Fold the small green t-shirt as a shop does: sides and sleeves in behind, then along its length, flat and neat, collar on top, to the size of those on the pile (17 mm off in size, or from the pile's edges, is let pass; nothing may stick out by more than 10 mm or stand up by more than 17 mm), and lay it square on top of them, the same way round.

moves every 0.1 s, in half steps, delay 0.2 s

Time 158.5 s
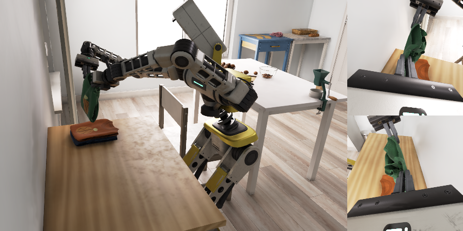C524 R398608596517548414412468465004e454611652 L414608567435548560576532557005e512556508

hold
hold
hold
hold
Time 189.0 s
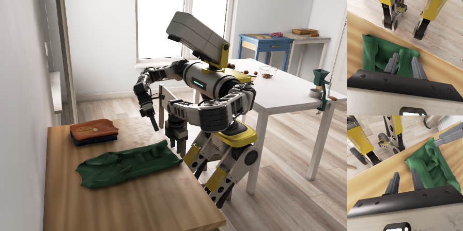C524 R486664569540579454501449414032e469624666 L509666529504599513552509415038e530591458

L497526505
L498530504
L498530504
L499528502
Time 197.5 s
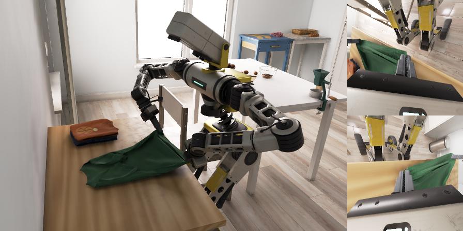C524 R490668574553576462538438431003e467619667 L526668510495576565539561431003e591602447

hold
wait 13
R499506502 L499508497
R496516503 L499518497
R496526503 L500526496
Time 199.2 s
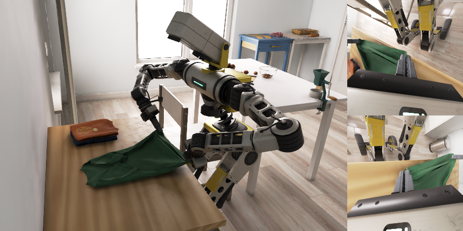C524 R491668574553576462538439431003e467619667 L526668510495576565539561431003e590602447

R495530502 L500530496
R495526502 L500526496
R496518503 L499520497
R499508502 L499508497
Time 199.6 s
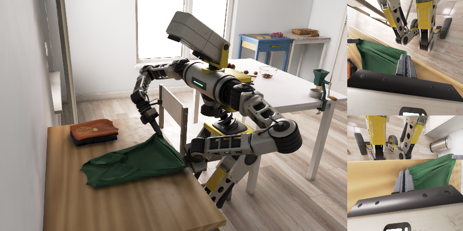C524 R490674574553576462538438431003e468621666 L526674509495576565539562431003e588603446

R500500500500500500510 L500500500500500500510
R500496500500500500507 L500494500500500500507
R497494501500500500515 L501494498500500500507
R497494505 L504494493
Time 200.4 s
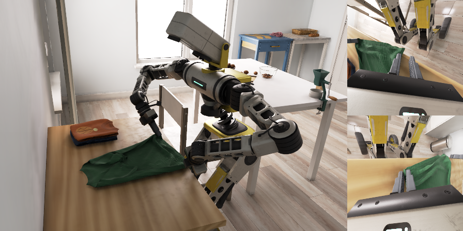C524 R488674576553576462538438431020e469619668 L527674507495576565539562431022e591603447

R491468516 L509468484
R496460507 L504460493
R500460500 L500460500
R502476496 L500476504
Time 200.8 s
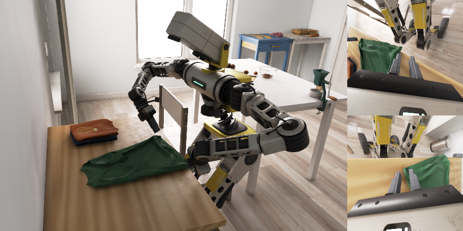C524 R486669581553576462538438431022e471614672 L529669503495576565539562431022e597602449

L499492502
R500500500
hold
hold
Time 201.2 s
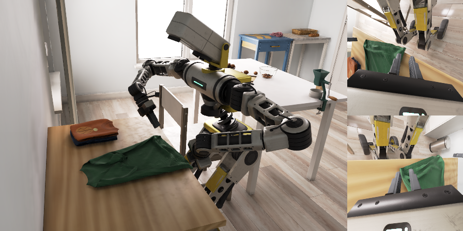C524 R486664580553576462538438431022e471613672 L529664503495576565539562431022e598601449

R500500500
R497498496501500503500 L498498499
R487488486502502505500 L485490494495498502500
R477480476503502511503 L467480489491498504503
R468474467505502516500 L457474486488498505500
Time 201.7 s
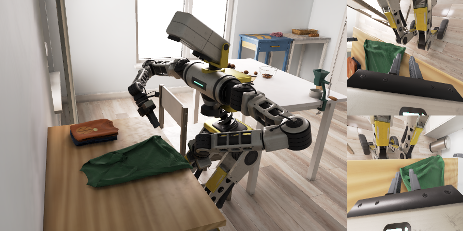C524 R486664580552576462539439431022e470614671 L528664503495576565539561431022e597601449

R463470460507504517500 L450472482486496506500
R458472455506504519500 L444472481485494508500
R456474451505504521504 L439472483483494507504
R452478445507506522500e455502435 L434478483483496507500e445474489
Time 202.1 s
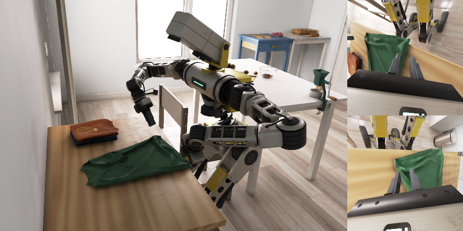C524 R478658572542583464544447427025e462617662 L519658499490582557538556426025e590599447

R452484442508506523500 L431484481482496508500
R450492441510504524500 L427490479480494507500
R449498439510504524503 L426496481481494506503
R448500436511506522500 L424500484484494505500
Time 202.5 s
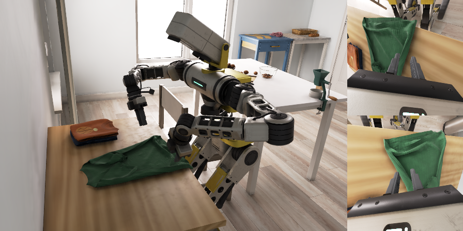C524 R468654560526591468549459423029e453618646 L504654495484588545538547421029e577594445

R450502437510506519500 L425502487484494505500
R453504439510506519500 L426500490484494505500
R455506440510506519500 L430500492484494505500e435480511
R459506442508506518500 L434500492485494503500e438480514
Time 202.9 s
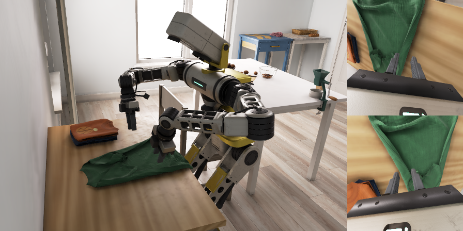C524 R456654546510596475551474418032e447617628 L487654492479593532540538417032e562592446

R462506448508504515503 L439500495486496504503e444486515
R467508455507504513500 L447500497489496503500
R474506463506504510500 L459498496492496502500
R486504479503502506500 L477500497495498502500
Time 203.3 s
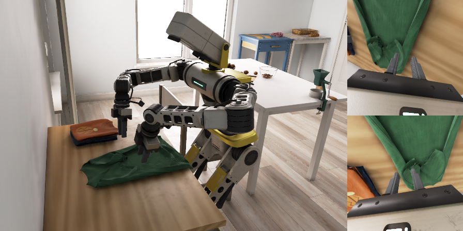C524 R448655534497598482550486415035e446614613 L473654491476595521543530415035e549588449

hold
hold
hold
hold
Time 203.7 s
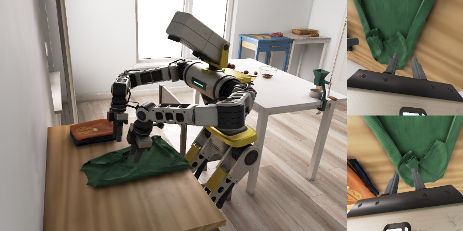C524 R445656530493599485550490414035e446614610 L468653490475595518544527414035e546588450

R498512495
R497524489501500498500
R496532486502500496500
R497534485
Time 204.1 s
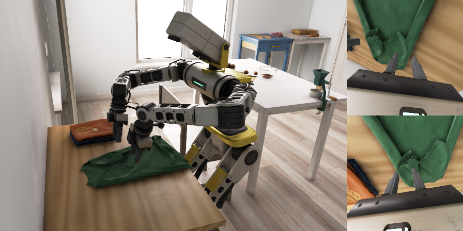C524 R445659529494599485549490414035e447615609 L469654490475595518544527414035e546588450

R497538489501500498500
R498540495502500496500
R499538497
R500536500
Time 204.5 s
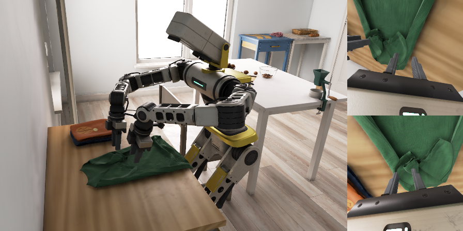C524 R444667526496599486549490414035e448618606 L469653490475595518544527414035e546588450

R500530500
R500524500500500500493
R501512498
R503504495500500500491
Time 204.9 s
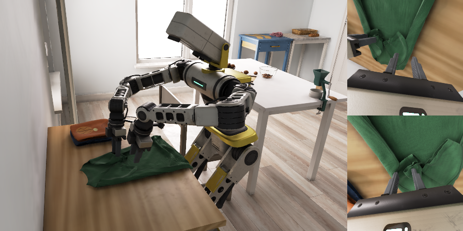C524 R444674526496599486549490414028e449621606 L469653490475595518544527414035e546588450

R503500495499500502490
R502500496499500502494
R502498496500500500500
R502500496500500500495
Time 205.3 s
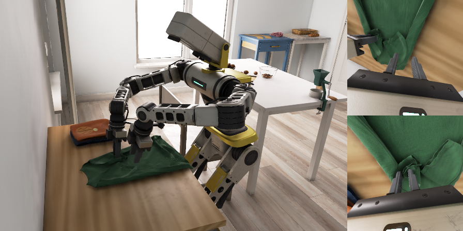C524 R444674525496599486549490414013e449622605 L469653490475595518544527414035e546588450

R502500496
R502500496
hold
hold
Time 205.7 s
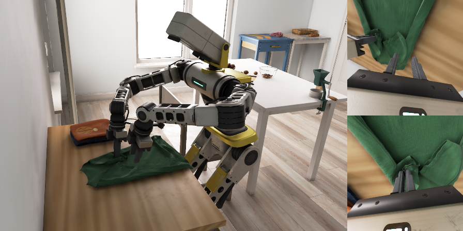C524 R445674525496599486549490414006e449622605 L469653490475595518544527414035e546588450

R500500500500500500495
hold
hold
hold
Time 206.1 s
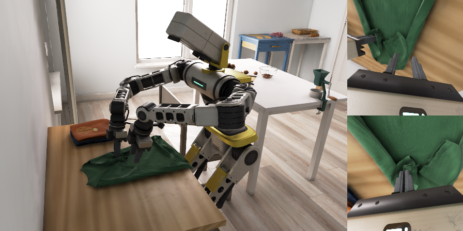C524 R445674524496599486549490414003e449621604 L469653490475595518544527414035e546588450

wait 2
R497488501498500499500 L495500504498500499500
R494476503496500498500 L493500510
R490468506495500497500 L489502512496500498500
R489466508493498496500 L488504514495500497503
R484464512490498497500 L487506516495500497500
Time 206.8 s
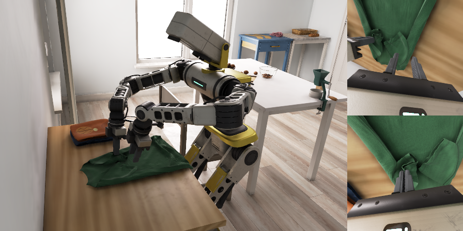C524 R444669525497599483549487414003e448620606 L467654492476596516544526414035e544587451

R482462513490498497500 L486506517495498497500
R478464515491500495500 L483508518495498497500
R475468516489500494500 L481510522495500497500
R473472520487498495500 L481512524495500497500
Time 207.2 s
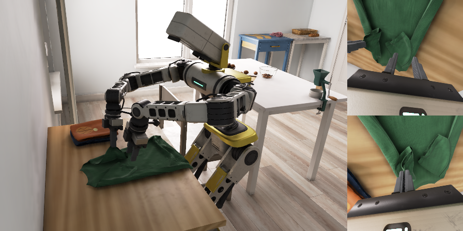C524 R440661528500597476550480416003e447617612 L464655496478597512545521413038e537587454

R472476523487498495500 L480512525493498496503
R470480522487498495500 L475516530491498495500
R470482522488498493500 L469518536489498494500
R471486521489498494500 L468522539488498493500e441496550
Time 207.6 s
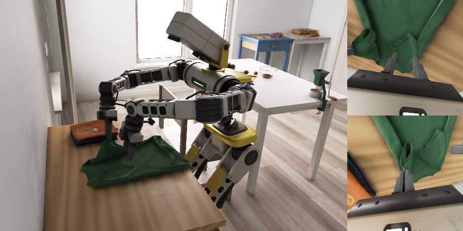C524 R434656533504594467550470419003e447617620 L459658501481598507546515413041e528587460

R476490519491498495500 L467524541488498493500
R485494510 L470526539488498493500
L476530532488498493500
L482530520488498496500
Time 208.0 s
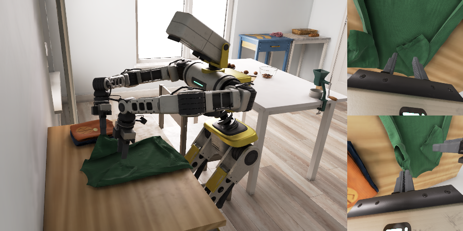C524 R428653537507592461550463422003e447616625 L452663510486599497548504413041e516588471

L490528510490500497500
L497526505495500497500
L499526502
L500526500
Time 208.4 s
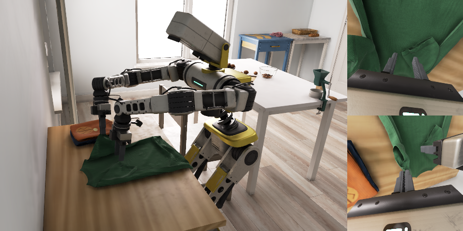C524 R428653536507592461550463422003e447616625 L450670513490599490549496413041e510591478

L501526498
L500524500
L500520500
L500512500
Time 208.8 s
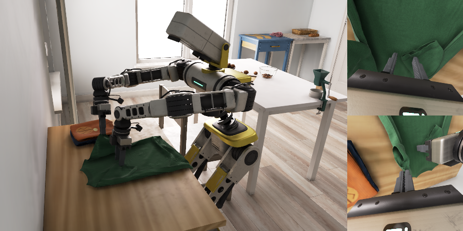C524 R428653536507592461550463421003e447616625 L450675513490599490549496413041e509594479

hold
L500500500500500500497
hold
hold
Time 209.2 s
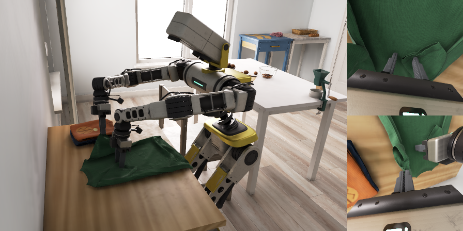C524 R428653536507592461550463422003e447616625 L450677513490599490549496413038e509595479

hold
L502500496500500500493
L504500493500500500490
L504500493500500500490
L504500493500500500490
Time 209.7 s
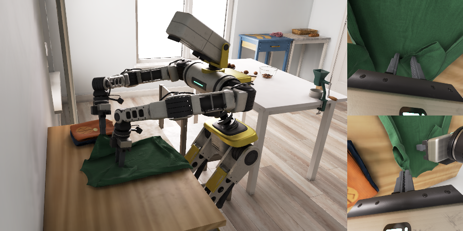C524 R428653536507592461550463422003e447616625 L450677513490599490549496413028e509595478

L503500495500500500494
L501500494500500500491
L503500495
L503500495
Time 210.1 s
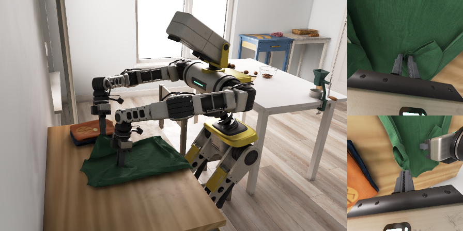C524 R428653536507592461550463422003e447616625 L451677511490599490549496413008e510595477

L502500496
hold
hold
L500500500500500500495
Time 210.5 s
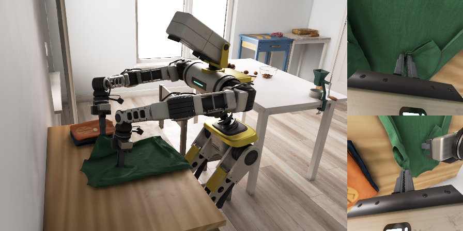C524 R428653536507592461550463421003e447616625 L451677510490599490549496413008e511594477

hold
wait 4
L501498498
L500486496502500501500
L502472492505500503500
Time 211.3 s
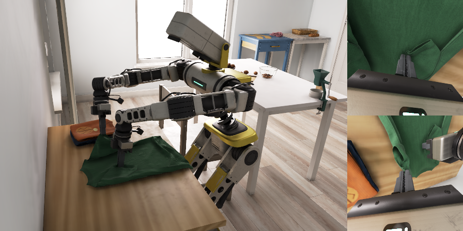C524 R428653536507592461550463421003e447616625 L451677510490599490549496413003e511594477

R499500502497500501500 L504464488505502503500
L504460484505502503500
R498500504498500499500 L504456480507500504500
R498500504 L506458476507500504500
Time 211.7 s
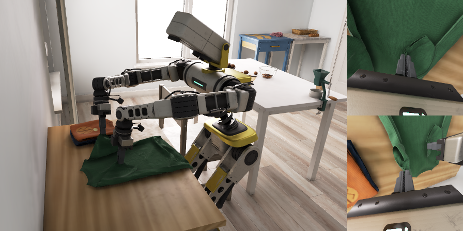C524 R428653537507592460550462422003e447617626 L452669508487599494548501412003e514591472

R495500504498500499500 L507458474509502505500
R495500504 L509460471511502506500
R494500506496500498500 L510460460512502507500
R494502508 L511460454512502507500e550488461
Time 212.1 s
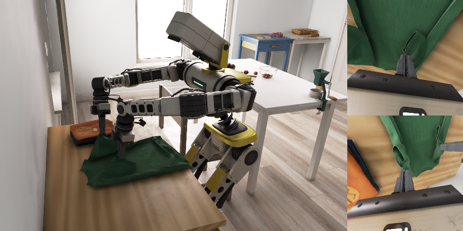C524 R428654538508591460550461422003e447617627 L453660502483599501547509412003e522587465

R492502511496500498500 L514462449514502508500e555492461
R491502513495500497500 L516466445516502509500e557498462
R491504513495498497500 L517478443516502509500e558510463
R490504515496498495500 L520488442514502508500
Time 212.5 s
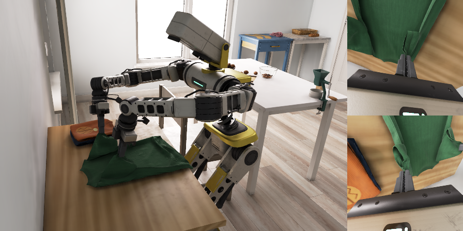C524 R426654540509590457549458424003e448618629 L456652491478597512545521413003e534586456

R486506517496500495500 L521502443515502506500
R485508519493500496500 L521512443515502506500
R484512521494498494500 L520522445515502506500
R482514525494498494500 L522528446514502508500
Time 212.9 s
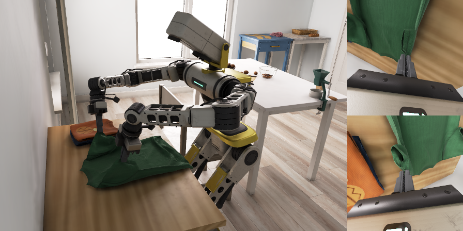C524 R423655544512587453548453426003e449619633 L461651478473593523542533416003e546591450

R483514523494500494500 L523532449514502508500
R485514524494500494500 L522532451513502505500
R486514522494498494500 L520534454512502504500
R487514520495498497500 L517534459509502505500
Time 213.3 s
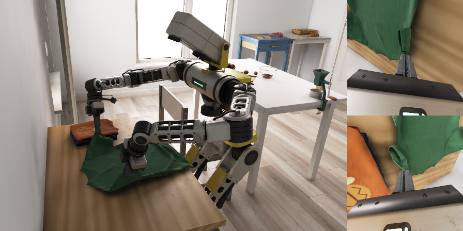C524 R419658549516585449547448428003e450621636 L466658467469589534539544419003e554598447

R488514518495500497500 L517534464509500505500
R489512517496500495500 L516534466508500502500
R489514517497500496500 L514532469508500502500
R492514514497500496500 L511530474507502504500e506532501
